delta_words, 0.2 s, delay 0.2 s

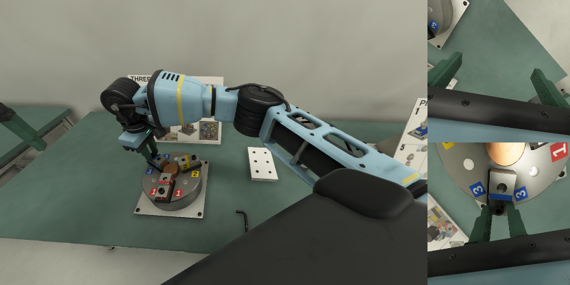R -211 374 309, -1 100 1, -25 1 -97, 24. L -401 204 168, 0 100 -1, -90 0 -44, 110. Base. Head -26 46. Camera 507, 0 72 70, 100 0 0

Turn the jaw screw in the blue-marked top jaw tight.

R right 0 cw 1 close 24 L right 0 E501500
